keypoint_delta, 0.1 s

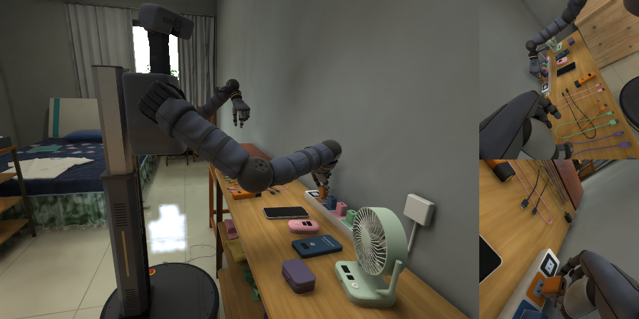R 343 364 873, 40 91 8, -20 0 98, 12, tips 12 32 123, 16 74 125, 7 45 63, -10 43 55, -22 42 51. L -1 169 1246, 0 100 0, -49 0 87, 28, tips 15 -17 124, 15 -76 125, 6 -43 74, -10 -40 66, -21 -39 60. Base. Camera 442, 1 28 96, 100 -3 0

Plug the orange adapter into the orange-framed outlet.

R500502499498500512503500488t507541477i510444468m500500500r500500500l500500500 L500500500502500496497500504t500500500i500500500m500500500r500500499l500500500 B500500500
